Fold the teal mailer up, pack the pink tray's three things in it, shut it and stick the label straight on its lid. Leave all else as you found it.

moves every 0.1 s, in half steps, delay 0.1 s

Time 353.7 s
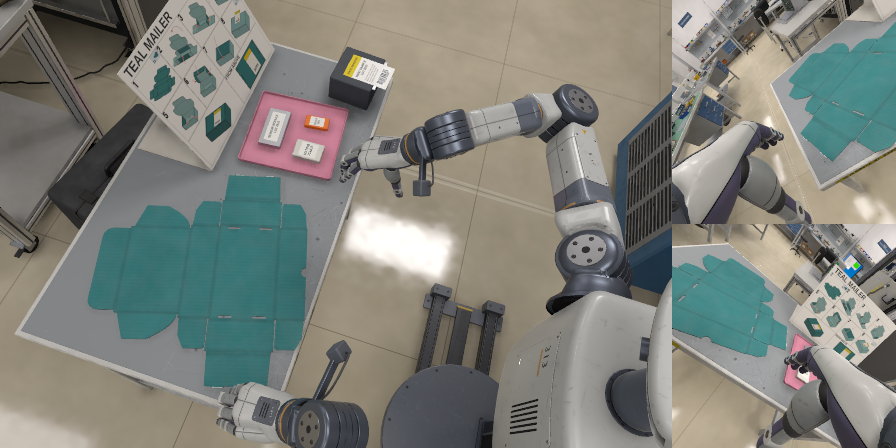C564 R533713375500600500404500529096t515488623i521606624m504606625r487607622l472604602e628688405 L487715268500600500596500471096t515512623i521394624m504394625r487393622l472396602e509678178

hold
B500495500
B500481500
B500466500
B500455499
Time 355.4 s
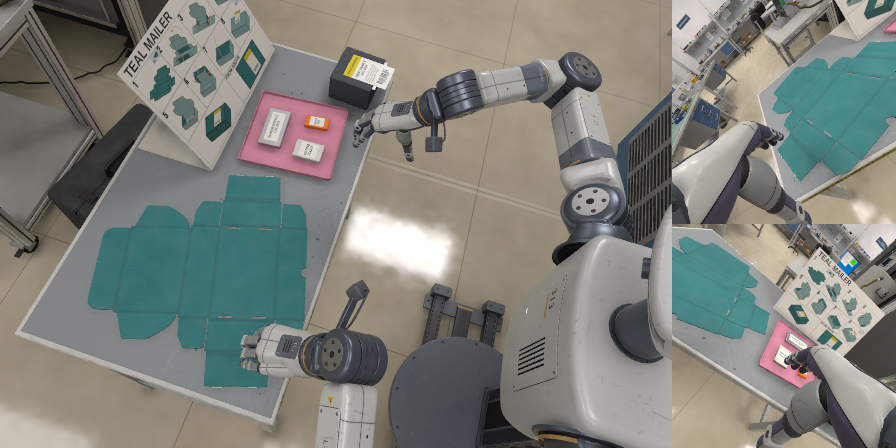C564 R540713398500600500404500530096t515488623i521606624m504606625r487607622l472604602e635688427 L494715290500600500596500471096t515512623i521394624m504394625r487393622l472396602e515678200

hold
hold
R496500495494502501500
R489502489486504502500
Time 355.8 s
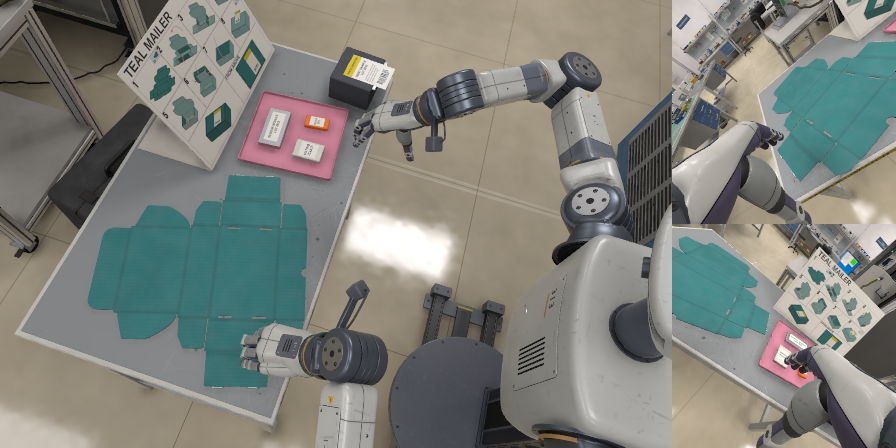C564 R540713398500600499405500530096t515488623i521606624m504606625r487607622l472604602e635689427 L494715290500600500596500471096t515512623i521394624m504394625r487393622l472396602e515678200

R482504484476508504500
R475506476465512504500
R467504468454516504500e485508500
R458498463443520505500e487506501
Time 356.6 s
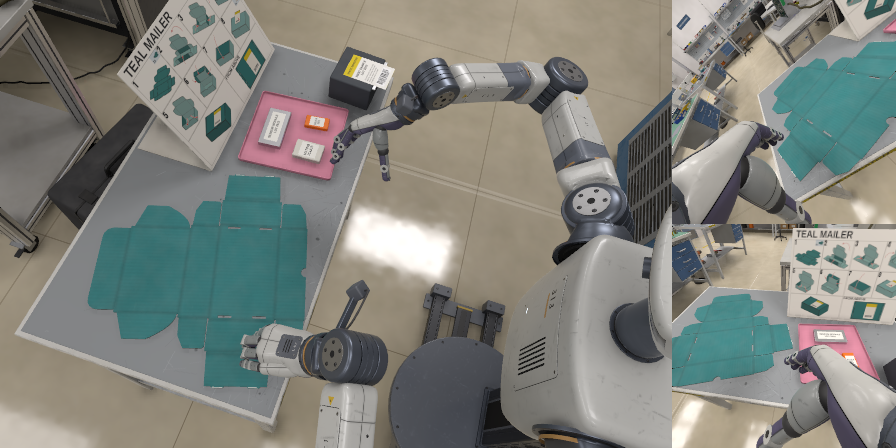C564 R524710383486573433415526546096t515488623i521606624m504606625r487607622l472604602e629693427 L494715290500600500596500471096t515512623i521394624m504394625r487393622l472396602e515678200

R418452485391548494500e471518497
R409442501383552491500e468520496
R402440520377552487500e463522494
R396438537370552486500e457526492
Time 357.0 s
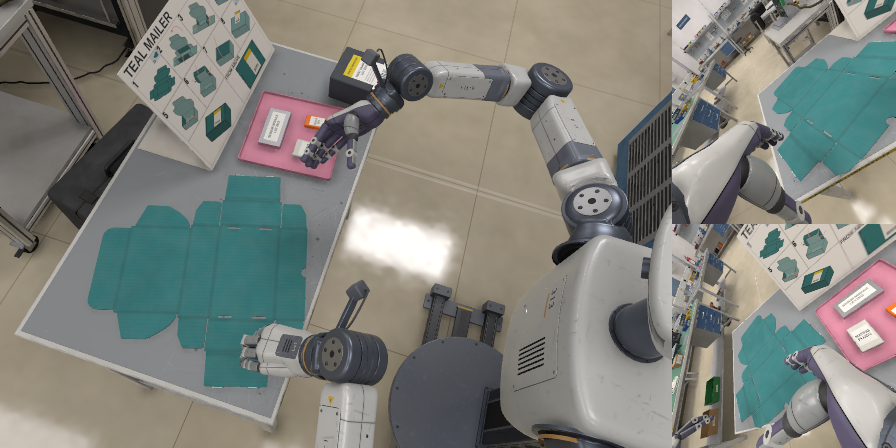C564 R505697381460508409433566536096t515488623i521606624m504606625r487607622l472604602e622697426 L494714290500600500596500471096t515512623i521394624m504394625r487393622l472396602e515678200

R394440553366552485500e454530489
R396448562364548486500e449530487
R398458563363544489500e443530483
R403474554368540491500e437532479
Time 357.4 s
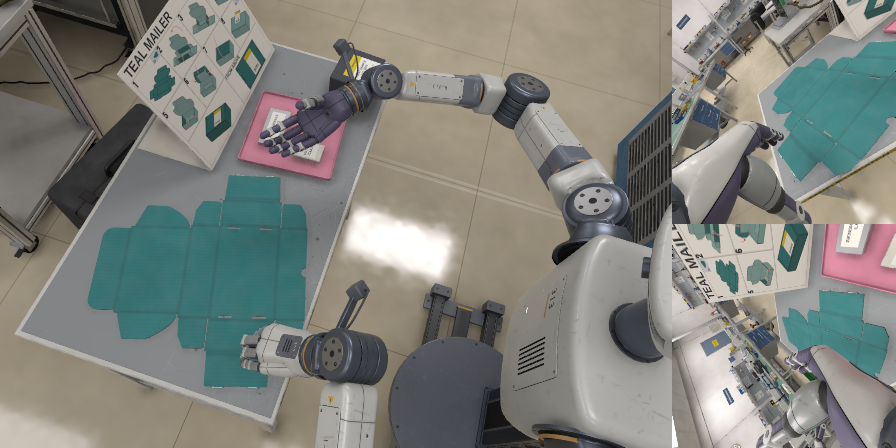C564 R483683394432443453445581482096t515488623i521606624m504606625r487607622l472604602e611703424 L494715290500600500596500471096t515512623i521394624m504394625r487393622l472396602e515678200

R408492539376538490500
R415510521383534486500
R424524504389532484500
R431542492396532481500e427532457
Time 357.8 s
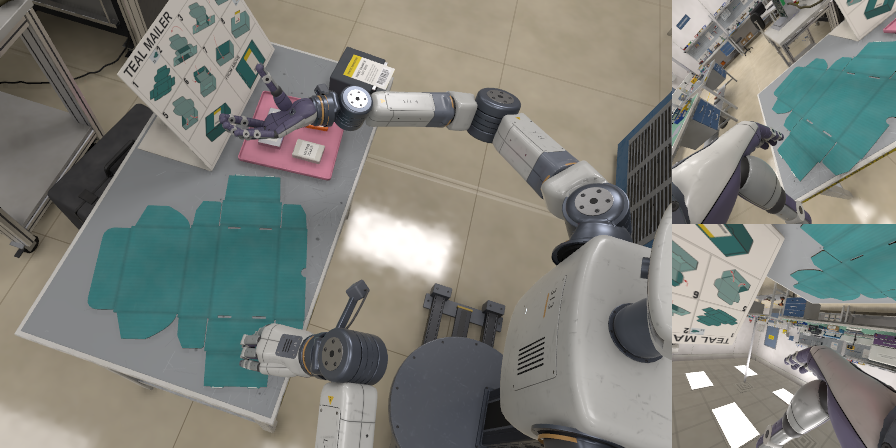C564 R465684403424440523441552439096t515488623i521606624m504606625r487607622l472604602e597709418 L494715290500600500596500471096t515512623i521394624m504394625r487393622l472396602e515678200

R439556480400532475500e426528453
R449572472405530466500e430520454
R461580464407528461500
R474588463408528457500
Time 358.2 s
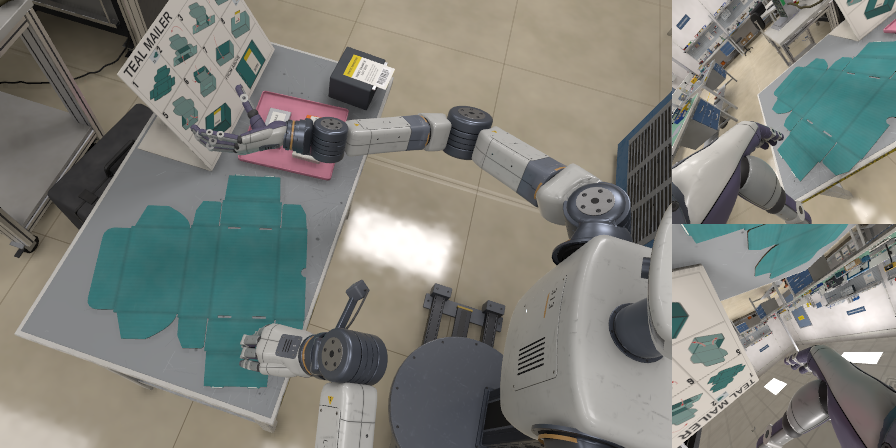C564 R455699400426487566433519428096t515488623i521606624m504606625r487607622l472604602e583714409 L494715290500600500596500471096t515512623i521394624m504394625r487393622l472396602e515678200

R486592462404532454500e442496460
R498588464402536453500e445490462
R510582467400542453500e451484466
R520568474403548456500e460482471
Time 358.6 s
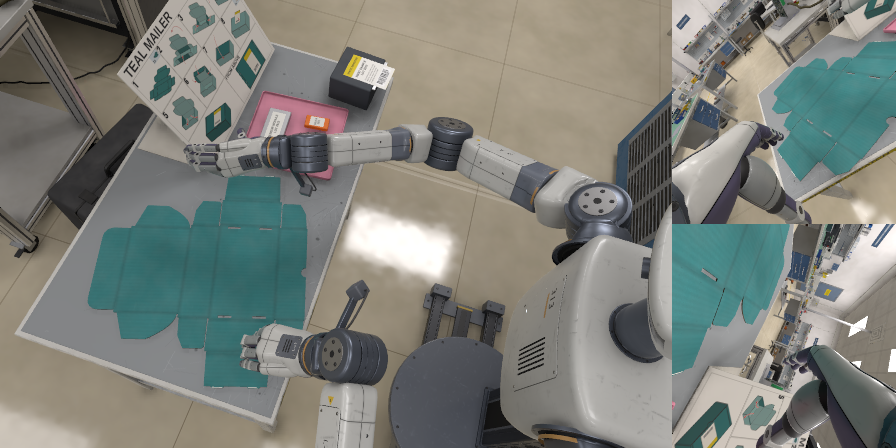C564 R455720393450555567419497441096t515488623i521606624m504606625r487607622l472604602e573712401 L494715290500600500596500471096t515512623i521394624m504394625r487393622l472396602e515678200

R524550481413550463500e466482477
R524534485424548469500e476484484
R520522491435546475500e483484490
R517516495443542479500e486484493
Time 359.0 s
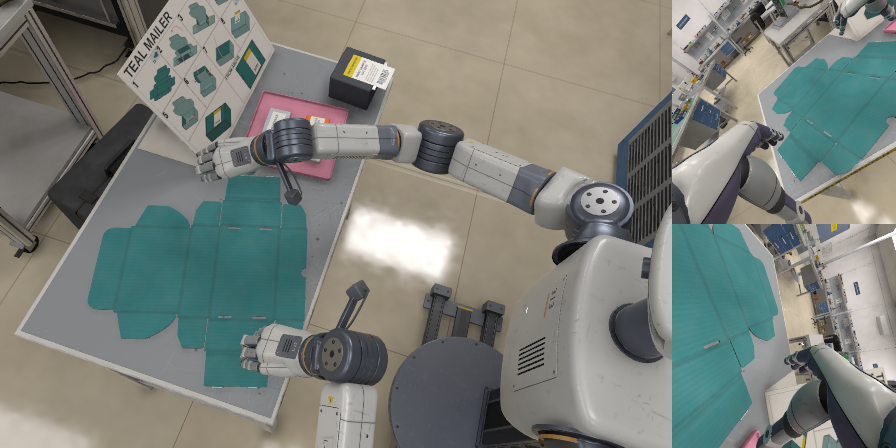C564 R460729389481590540405493470096t515488623i521606624m504606625r487607622l472604602e568710398 L494715290500600500596500471096t515512623i521394624m504394625r487393622l472396602e515678200

R516510496454538483500e489488494
R514506496461534486500e491492495
R512504497469528487500e492492497
R508502499474522489500e495492498
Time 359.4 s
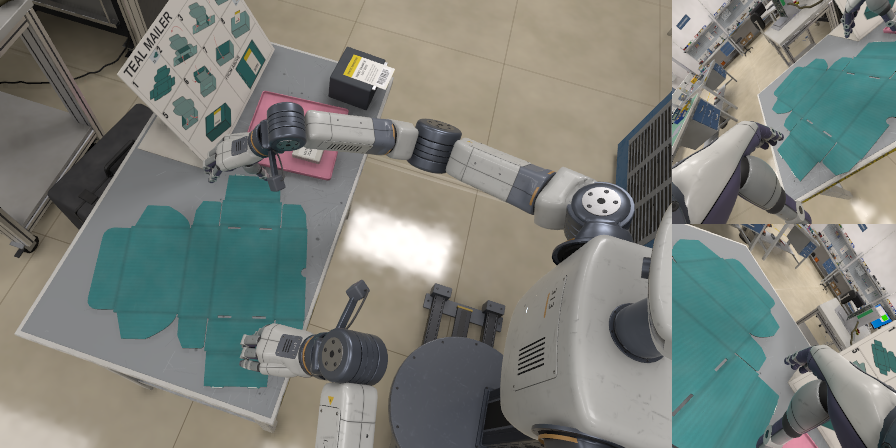C564 R464732387501600510400501499096t515488623i521606624m504606625r487607622l472604602e565707397 L494715290500600500596500471096t515512623i521394624m504394625r487393622l472396602e515678200

R506500498482516493500
R504500498489512494500
R502500499
R500500500497502499500
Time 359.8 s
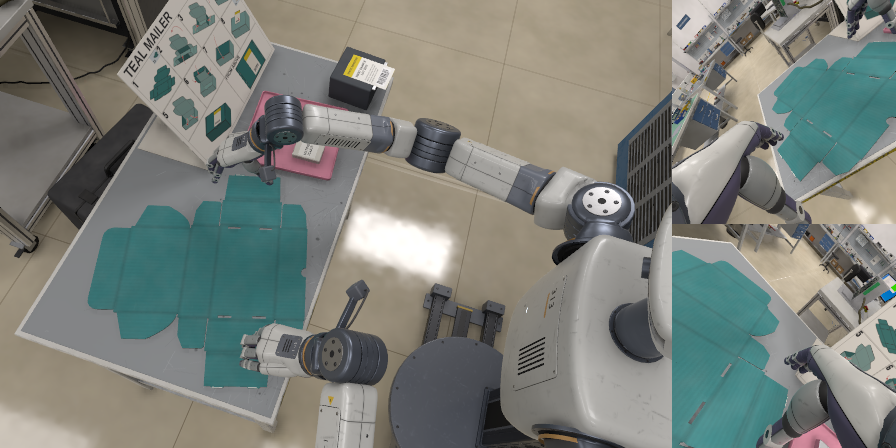C564 R465732387505600500400505508096t515488623i521606624m504606625r487607622l472604602e565706396 L494715290500600500596500471096t515512623i521394624m504394625r487393622l472396602e515678200

hold
hold
R497506499 L483512501499498498500t500495501i500505501m500506500r500506500l500504502
R496514500 L464526502498494496500t500489501i500512501m500512500r500512500l500509505
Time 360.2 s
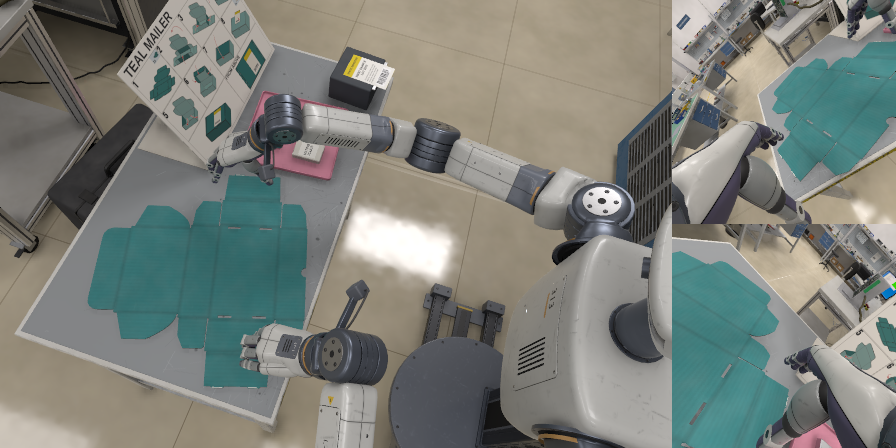C564 R465732386505600499400505508096t515488623i521606624m504606625r487607622l472604602e565706396 L493715290500600500596500471096t515511623i521396625m504395625r487395622l472397603e515679200

R496518500 L439544504499488494500t500487501i500514501m500512500r500512500
R494520501 L422556505499486492500t500495501i500503500m500499500r500506500
R494518501 L411562505499484492500t500489501i500504501m500502500r500505500l501505502
R496518500 L408564504499484492500t500497500i500502500m500505500l501502501
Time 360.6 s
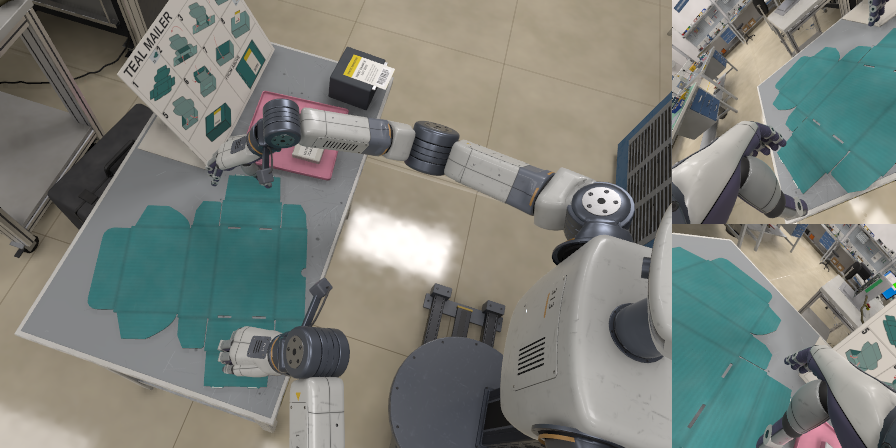C564 R464736386505600499400505508096t515488623i521606624m504606625r487607622l472604602e564708395 L479725291506600499598494480080t515499625i521406626m504402625r488406622l472405607e514684204

R496518500 L410564503499484494500t500499499m500505500l500502501e488520538
R496518500 L413560504498486494500t500502499i500501499m500504500
R496518500 L428550504498488494500t500489500i500504500m500503500
R496516500 L447536503498490496500t500499500i500499500m500501500
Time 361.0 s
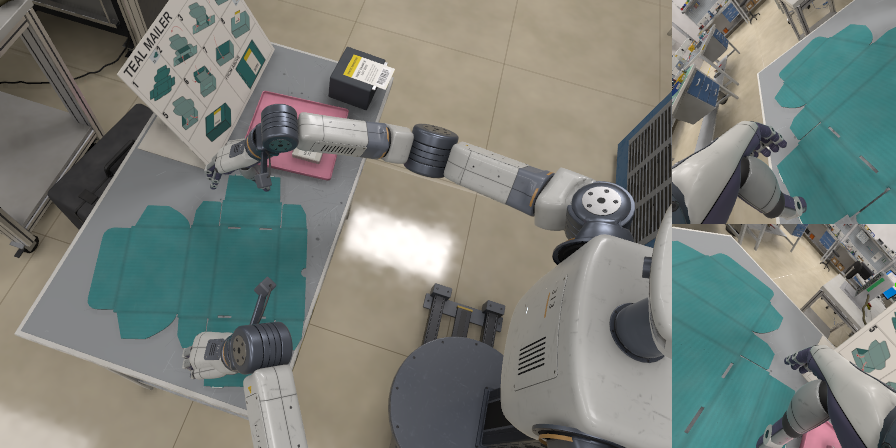C564 R463739386505600499400505508096t515488623i521606624m504606625r487607622l472604602e564709394 L463737292512599499599488489070t515495625i521410625m504409625r488409622l472407608e511688212

R497510499 L472520501t500502500i500499500
L489506500
hold
hold
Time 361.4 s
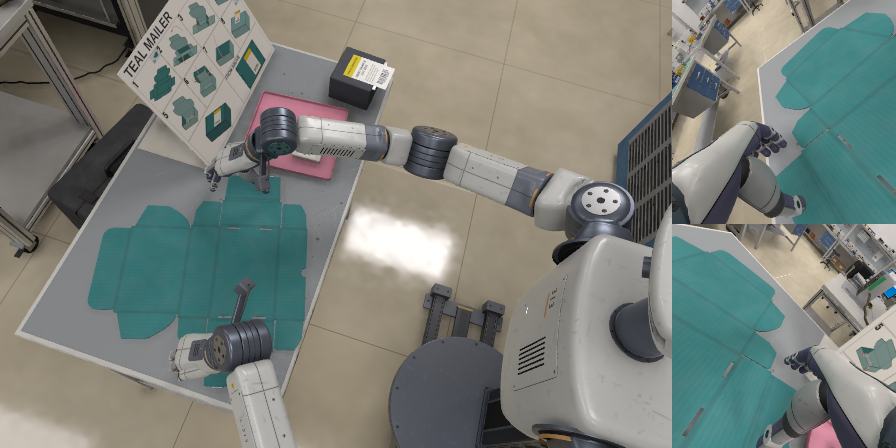C564 R463740386505600499400505508096t515488623i521606624m504606625r487607622l472604602e564709394 L459740292512599498599488492072t515496625i521409625m504409625r488409622l472407608e511689214

hold
R501518502 L500518500
R503536501 L502536499
R503542501 L502542499
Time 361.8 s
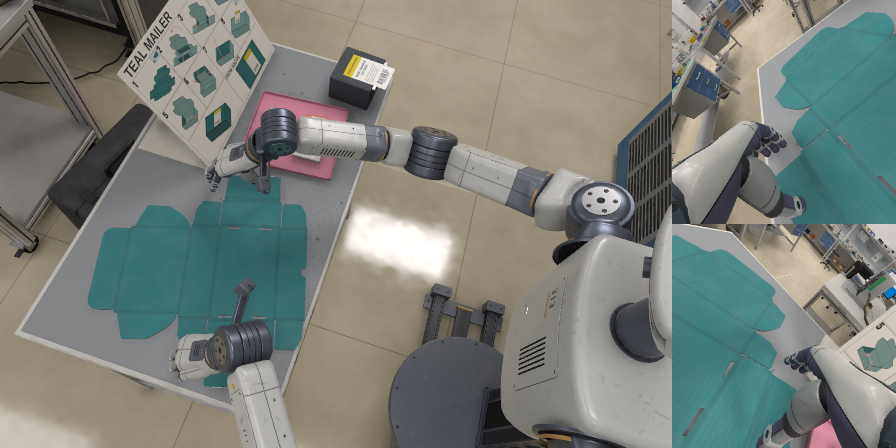C564 R463744386505600499400505508096t515488623i521606624m504606625r487607622l472604602e565711394 L459743292512599499599488492072t515497625i521409625m504409625r488409622l472407608e511690214

R503536501 L500536500
R502530499 L501530502
R502526499 L503526501
R502524499
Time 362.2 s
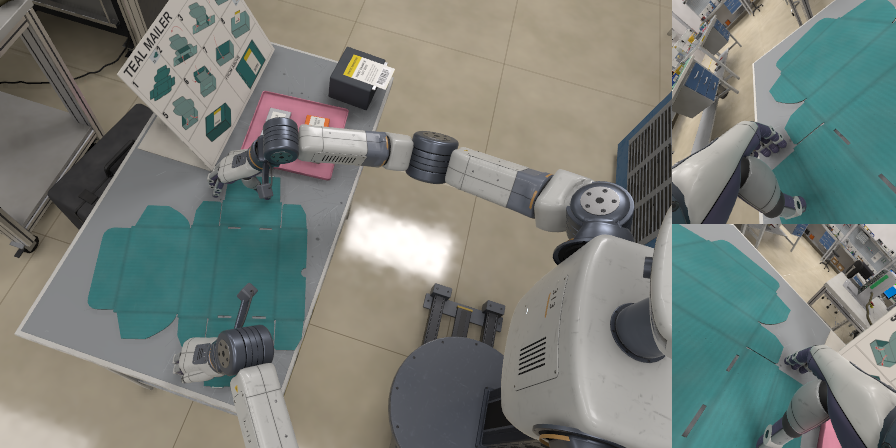C564 R463748386504600500400504508096t515488623i521606624m504607624r487607622l472604602e566713393 L459747292511599499599489492073t515497625i521409625m504409625r488409622l472407608e511693214

Li500501500m500501501
L500520500
R498520501499500494500
Rm501499502 Lm500501501
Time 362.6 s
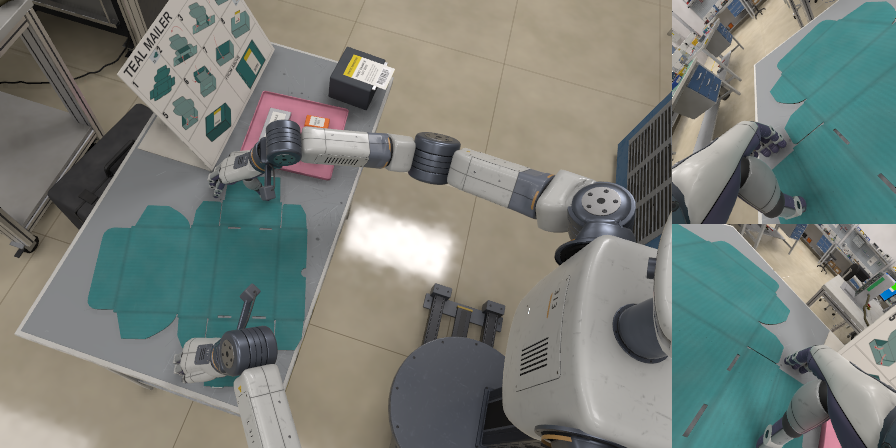C564 R463748386502600500400502508096t515488623i521606624m504607624r487607622l472604602e566714394 L459747292509600499599491492073t515497625i521409625m504409625r488409622l472407608e511693214

Lm500502501
R505516502m501499502 L504518498
R515508500m501499502 L508512499
R532504499499502492500 L514508498i501502500
R551504498499506494500m501495502 L519506498499502494500e501492491
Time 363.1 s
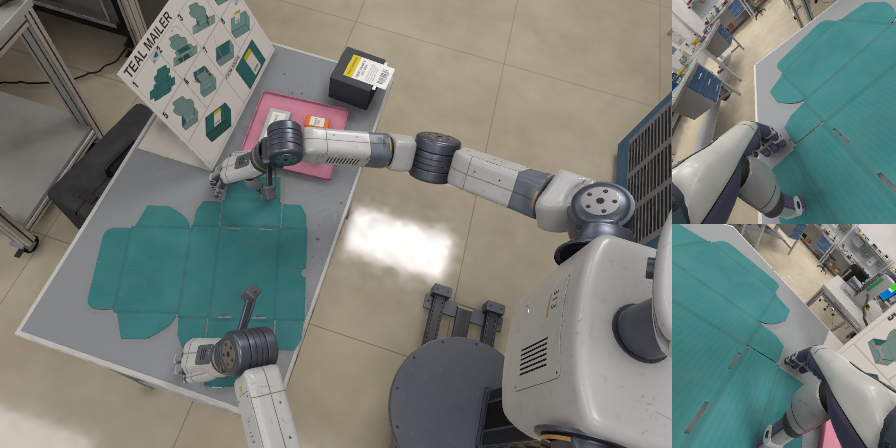C564 R465748386503600500400503508096t515488623i521606624m504611625r487607622l472604602e569715396 L460747292509600499599491492074t515497625i521409625m504407625r488409622l472407608e512693213

R566506496498510494500m500493501e549518538 L525504498499504494500m501505501
R573506493498514496500m500492501 L530504498500508494500i500499500
R574506490498514496500 L533504497500510496500m500505501
R575506488498514496500m499494501 L534504494501514497500i499499500
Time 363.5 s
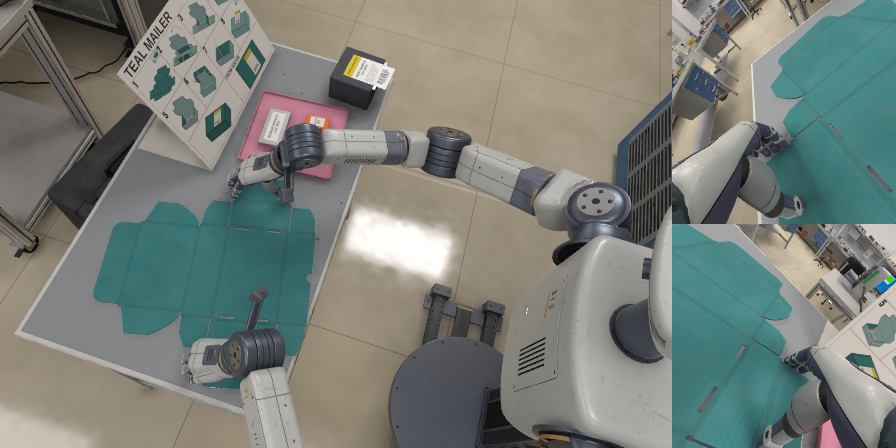C564 R477748385503600500401503515096t515488623i521606624m505608625r487607622l472604602e579719403 L465747292511599499599489488072t515497625i522410625m504410625r488409622l472407608e512692210

R576506485498514494500m499494501 L537504491499518498500
R575506483499516494500 L539506490498520496500
R575506481500516496500 L538506488498522496500m500501500
R575508481498514496500 L538506486499522498500
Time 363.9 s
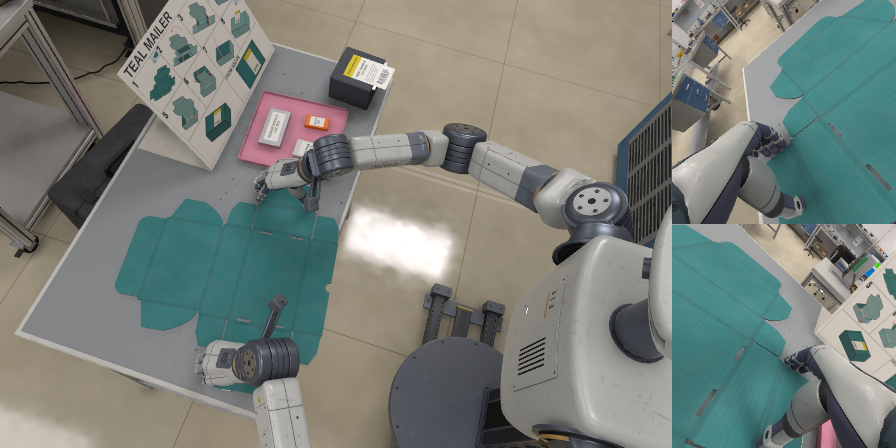C564 R490748382503600499403503523096t515488623i521606624m504606626r487607622l472604602e587721407 L471747291511599497597489478071t515497625i521409625m504411626r488409622l472407608e514692206

R574508480498514496500m500495500 L538506486499520498500
R573506478498514496500 L536506487499516498500m500501500
R569506477498514496500 L532504489500510496500
R565506479498510496500 L529504488500506496500m501500500
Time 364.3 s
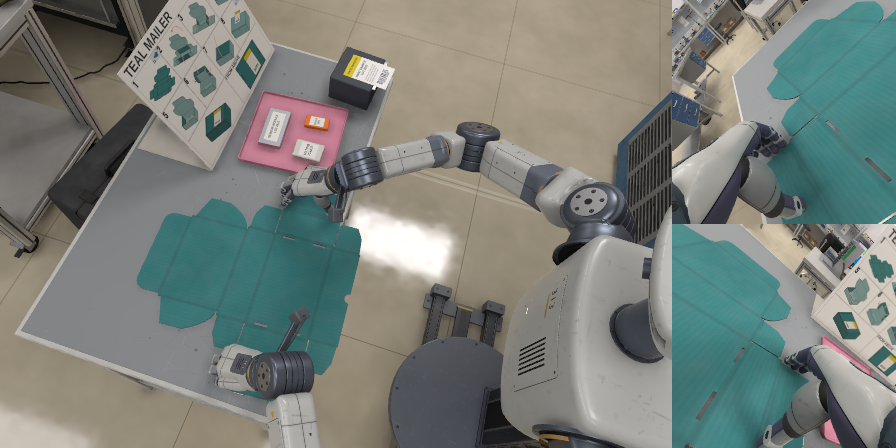C564 R506748378503600499406503534096t515488623i521606624m504605625r487607622l472604602e597724410 L478747288510599496593489465072t515497625i521409625m504411625r488409622l472407608e517692199

R548506484m500497501 L525504492498504496500
R527506491
Rm500497501 Li501501500
R502506499m500497501
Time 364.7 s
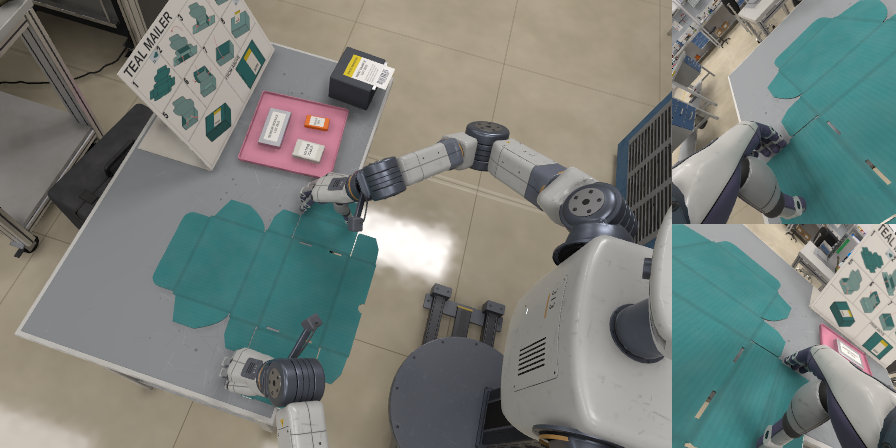C564 R513748375503600499407503537096t515488623i521606624m504606625r487607622l472604602e601725411 L482747286511599496592488463072t515497625i521409625m505410625r488409622l472407608e517692198

L502506499m499500500
R500504500 L502504499t500495500i500501500m499506500r500506500l501505501
R496492502m500497501 L496492502t500498500i499503500m499501500r500507500l501507501
R492480501 L490480502501500497500t500493500i499505500m500502500r500506500
R492474491m500500501 L484472504506500499500t500493500i500507500m500501500r500505500l500504500
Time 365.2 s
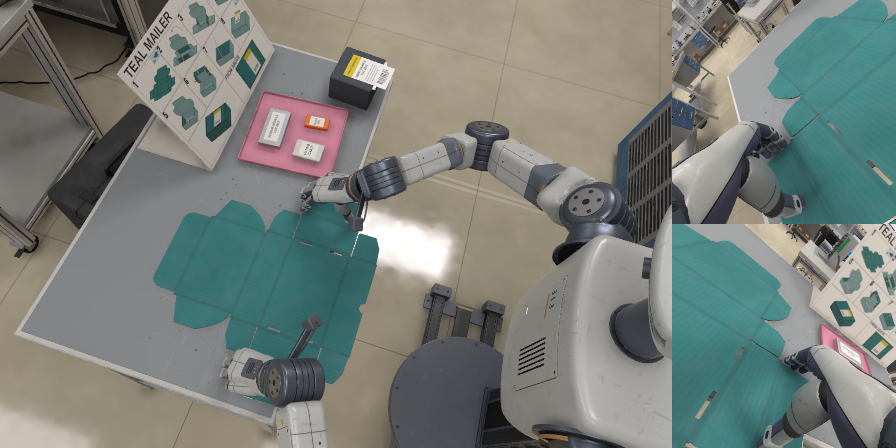C564 R513747375504600498407504537096t515488623i521606624m504604626r487607622l472604602e599724411 L482746287512599495592488463067t515494625i521412625m504413625r488414622l473413609e517692198

R497476473m500503500e473492494 L483474505514500498500t500492500i500506500m500503500
R503488440502498499500m500503499 L473484507524502494500t500498500i500505500m500505500r500504500l500503500
R501496410503496501500 L463496509532502493500t500498500i500504500m500505500e514508477
R501502391503496501500 L456500510536502493500m500505500e515514479
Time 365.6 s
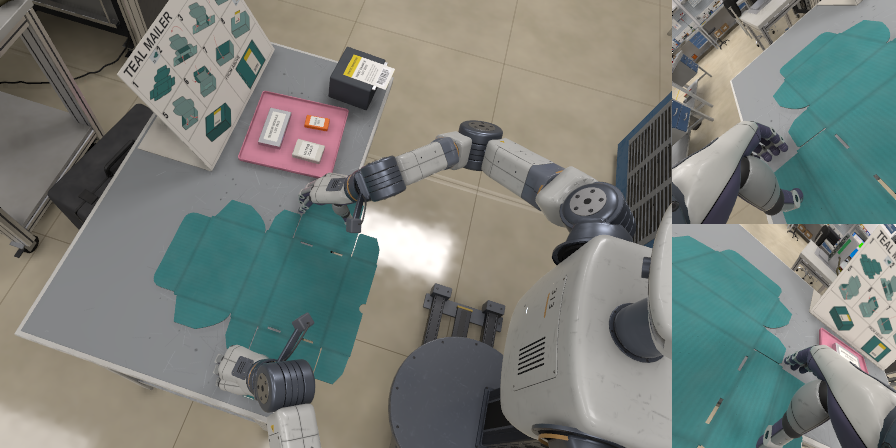C564 R513743367504600499407504536096t515488623i521606624m504606626r487607622l472604602e592725407 L477742289514599507591490461055t515487625i521419625m504416625r488419622l473417609e519692195

R502502382503496503500 L457502512538502493500t500490499i500505500m500502500e514516481
R503504379503494503500 L460500513538502493500t501477496i500512499m500505499
R502504377 L458500513537502495500t500501500i500499500m500501500
R501502380501494502500 L457500512537502495500
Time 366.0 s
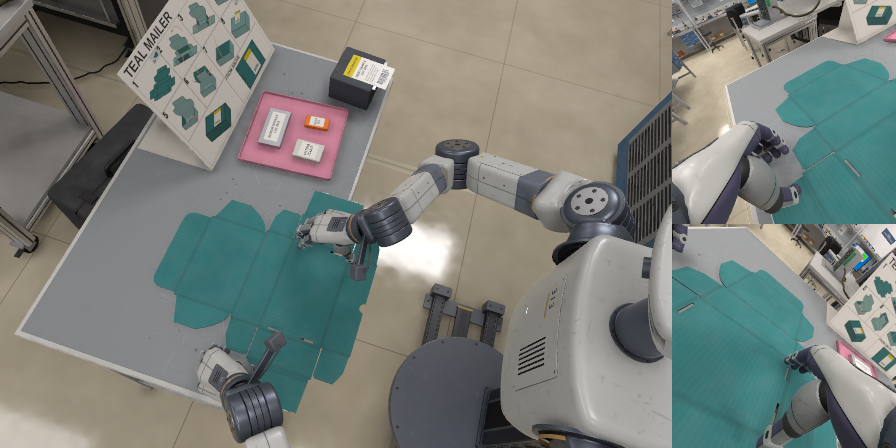C564 R513744344502600501406502533096t515488623i521606624m504606625r487607622l472604602e579730394 L469742292519593531590495458033t516473623i521428625m504421625r488420622l473418609e521696192

R501502384503494501500 L457504512536502493500
R502504403503496503500 L458502513538500493500
R503510429502496504500e469506452 L459502515538500493500
R503522460501498506500e491508480 L458502513538500493500
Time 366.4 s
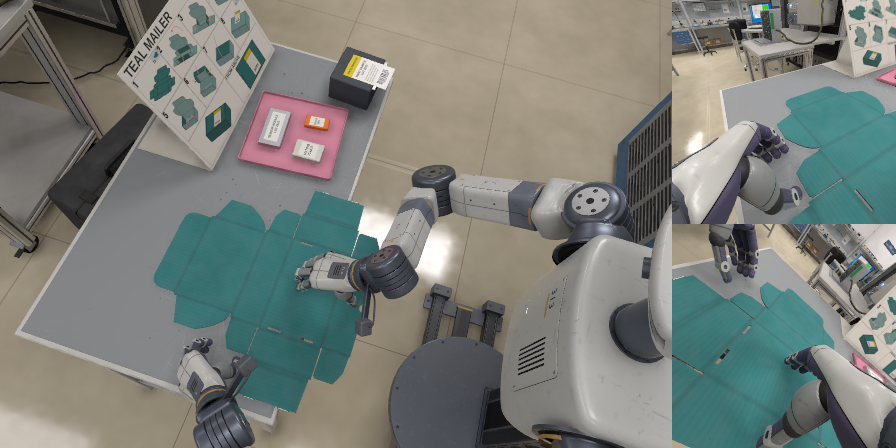C564 R513744323500600503405499530096t515488623i521606624m504606625r487607622l472604602e570732381 L461742295524581553590502456050t515485624i521421625m504421625r488420622l473418609e522702194

R502530484502498510500 L458504513537502495500
R505528496506500519500 L458504513537502495500
R506518498509500527500 L459504515536502493500
R507516497510500535500 L459504515536502493500
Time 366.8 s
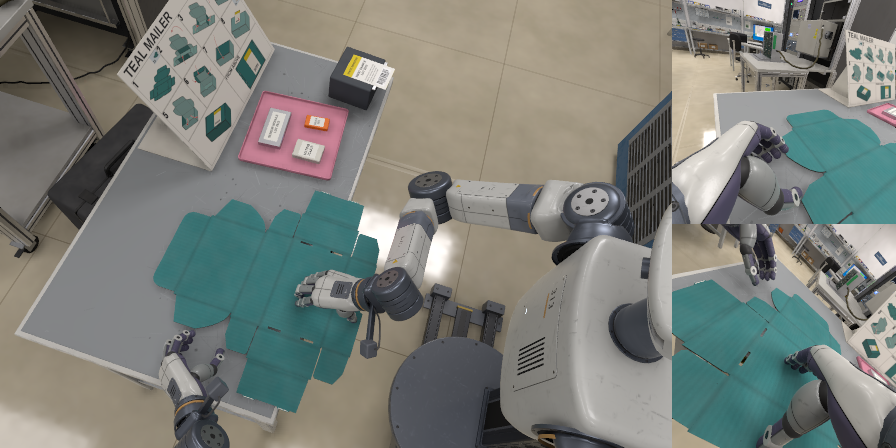C564 R513749319490599506405489529096t515487623i521606624m504607625r487607622l472604602e572734381 L452742299528564572590510457050t515485624i521421625m504421625r488420622l473418609e522713201

R508516499511500537500 L457506516536500493500
R508516499511500537500 L459506515536500493500
R506516499510500533500 L465504515533502495500
R504512500507500521500m500499501 L478504509521502498500
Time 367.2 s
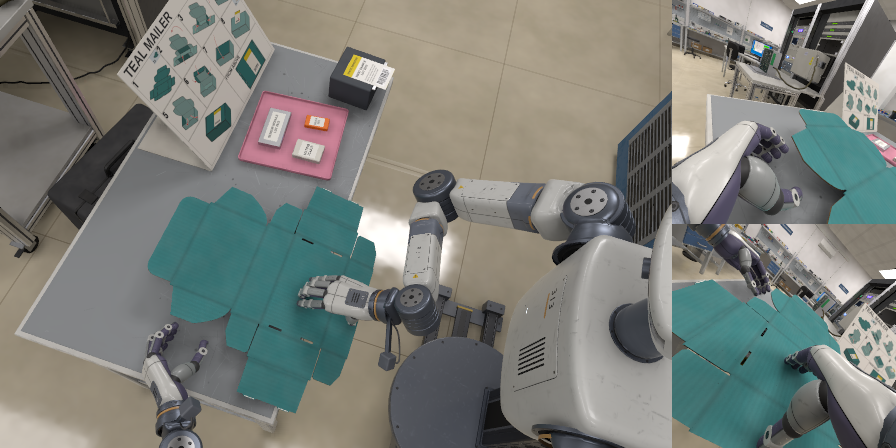C564 R514751319466593513411464527096t515488623i521606624m504607625r487607622l472604602e576737383 L444741302531543585590516459050t515485624i521421625m504421625r488420622l473418609e522723214

L491502504508500499500
R498504501t501500500m500498501
L500500500
Rm500498500
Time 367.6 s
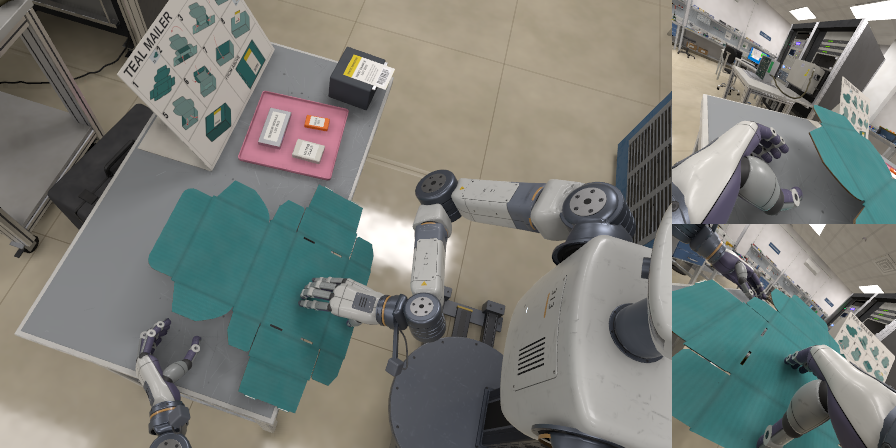C564 R514751319460590516414457527096t515488623i521606624m504607625r487607622l472604602e577737384 L442741303532537587590518460050t515485624i521421625m504421625r488420622l473418609e522723217

Rm500497500
L501502502
L506506519
L513512540e497502514
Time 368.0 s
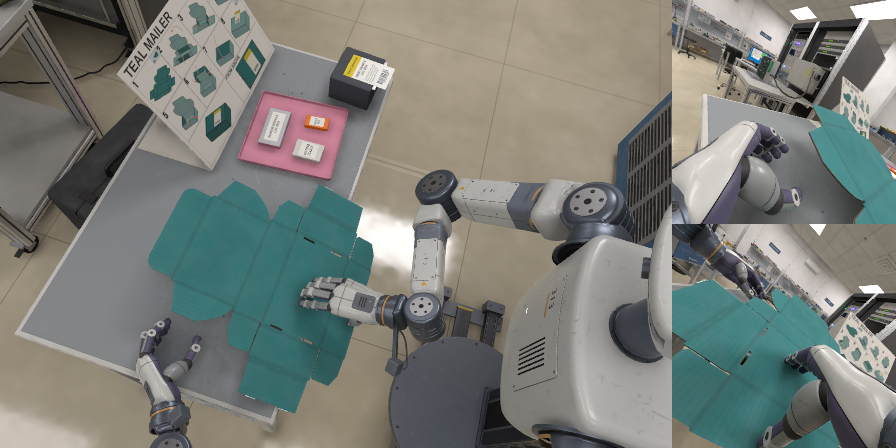C564 R514751319460590516414457527096t515488623i521606624m504607625r487607622l472604602e577737384 L443742304532537587590517460050t515485624i521421625m504421625r488420622l473418609e522724217

L518510564
Rm501497501 L520504574
L525500579
R498504501499500498500t501501500 L523500575
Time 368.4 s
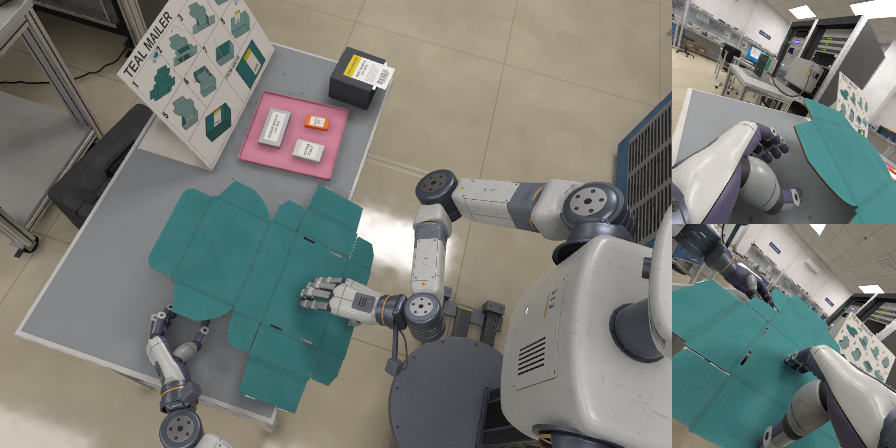C564 R514751319460590516414457527096t515487623i521606624m504607625r487607622l472604602e577737384 L446743316532537587590518460050t515485624i521421625m504421625r488420622l473418609e521725222

R496500502495500487500e492492501 L519496559
R494496502490500472500t501501500m500497501 L511490541
R493494503488500462500 L504494520
R490494502489498459500 L501498508
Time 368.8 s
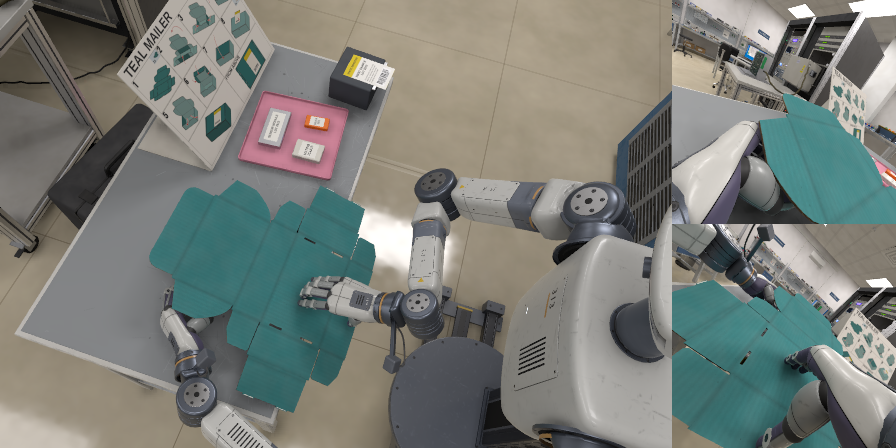C564 R514750319470595512410468528096t516488623i521606624m503607625r487607622l472604602e575735383 L450742326532537587590517460050t515485624i521421625m504421625r488420622l473418609e521725226

R491496504488498457500t499500500
R491500504487498458500
R491510504488500462500m502498501
R493520503490500467500
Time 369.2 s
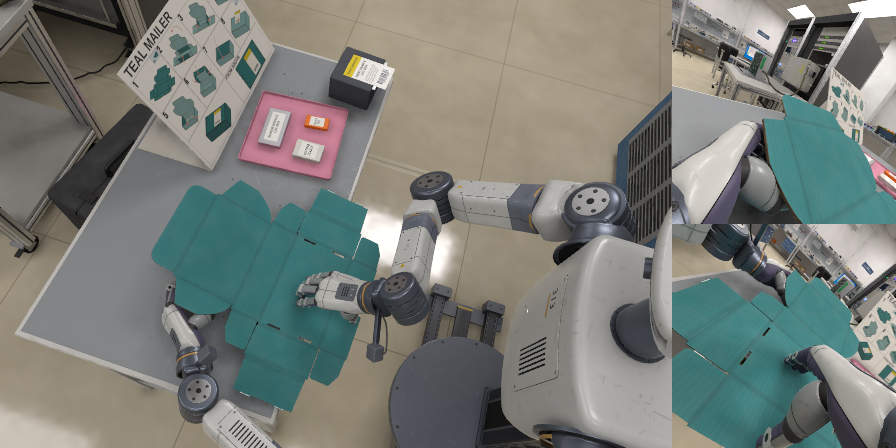C564 R513748319494600504405493529096t515488623i521606624m503606625r487607622l472604602e571734380 L450742327532537587590518460050t515485624i521421625m504421625r488420622l473418609e521725226

Rm502498502
R500524500496498484500
Rm503498503 Lt503500500
hold
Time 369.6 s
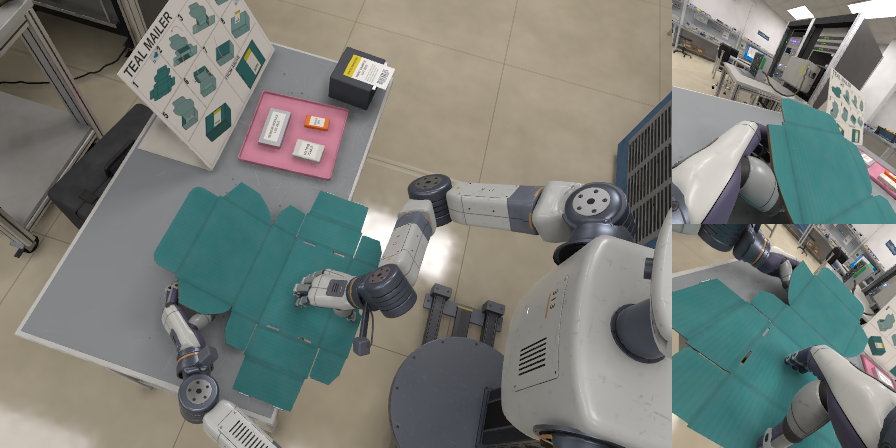C564 R513748319502600502405501530096t515488623i521606624m503606624r487607622l472604602e570733379 L450742327532537587590518460051t513486624i521421625m504421625r488420622l473418609e521726226

Lt504500500
Rm504498503
Lt504500500
Rm504498503 Lt504499500
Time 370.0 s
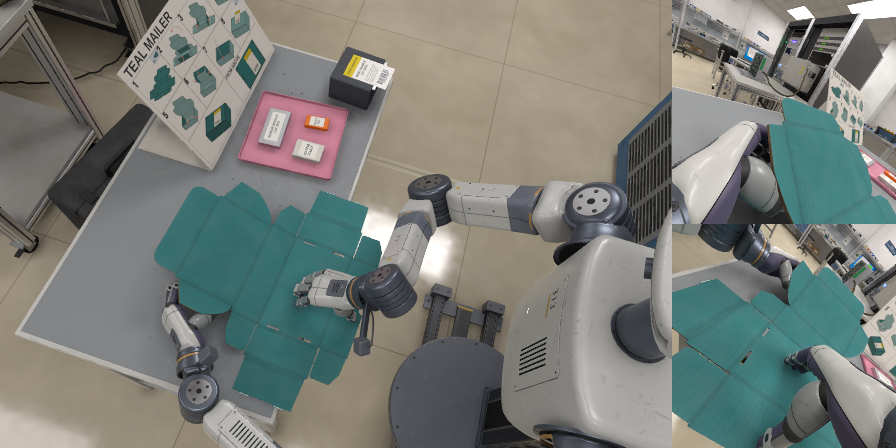C564 R513748319501600503405500530096t515488623i521606624m503606625r487607622l472604602e570733379 L450742327532537587590518460051t514486624i521421625m504421625r488420622l473418609e521726226

Lt505499500
R500524500m504498502
Li500501500m500501500r500501500l500501500
L499496509497506499500t501488500i500512500m500512500r500512500l500512500
Rm505498502 L505486522496516500500
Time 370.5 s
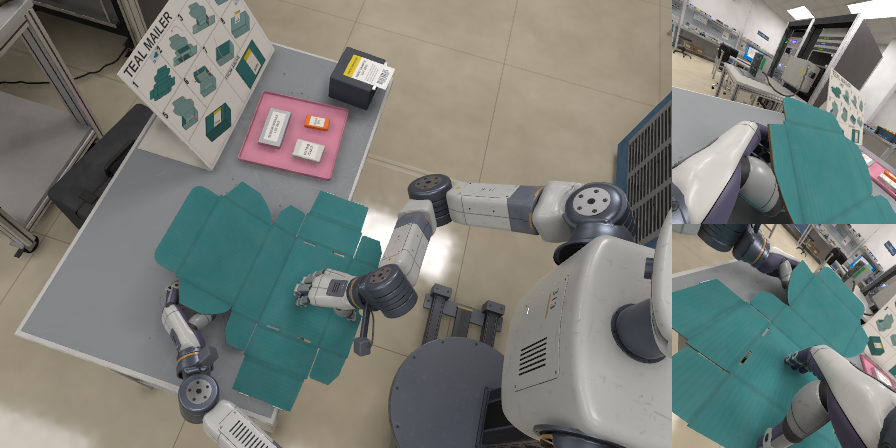C564 R513747320501600503405500530096t515488623i521606624m503606626r487607622l472604602e570733379 L450742327532537587590518459049t515486624i521421625m504421625r488421622l473419609e521725227

L511466526491522499500t500489500i500510500m500510500r500510500l500510500
Rm505495502 L519446520487522501500t502496500i500502500m500501500e470448502
Rm505492502 L531434513480520500500t504485497i500507499m500503499
Rm505490502 L547438508471518497500t505473491i500514496m500507497
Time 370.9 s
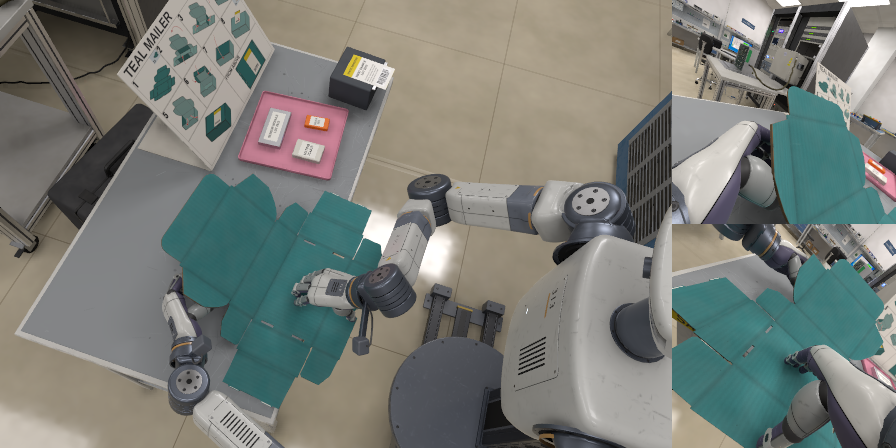C564 R512748320501600503405500531096t515488623i521606624m503612625r487607622l472604602e570733379 L454734330544541580583516446027t512474624i521433625m504432625r488433622l473431609e516717228

Rm505489502 L554456505464516498500t505473490i499515495m500509497
Rm505488503 L555476503462518499500t501511503i500495501m500499501
Rm505487503 L555494501463518500500t500524508i500490503
Rm505485503 L555506501464520502500t500528508
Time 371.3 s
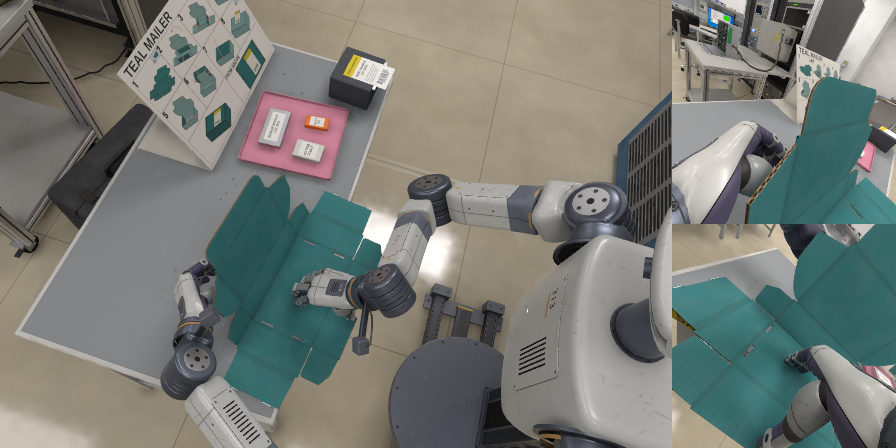C564 R512748320501600503405500531096t515488623i521606624m504612624r487607622l472604602e570734379 L465727331553557562575501434006t515460621i521439624m504437624r488433622l473431609e512704224

Rm505484504 L555516501465522504500t500518503
Rm505484504 L553520502467524505500t500510501e488462514
Rm504483504 L547530504472526510500
L540540507475530513500t500503500
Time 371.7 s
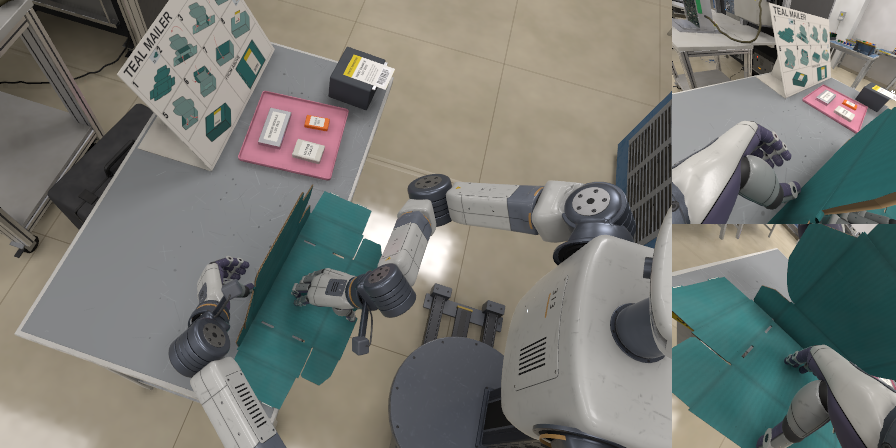C564 R512748320501600503405500531096t515488623i521606624m505611624r487607622l472604602e570734379 L476730330559571539565487425031t515480626i521434625m504434625r488433622l473431609e510697226

Rm503482503 L538544508480528515500t500501500
Rm503481503 L538536503485524515500t500499500
L537526500490516513500t499498500
Rm503480504 L530516498493510509500t499497499
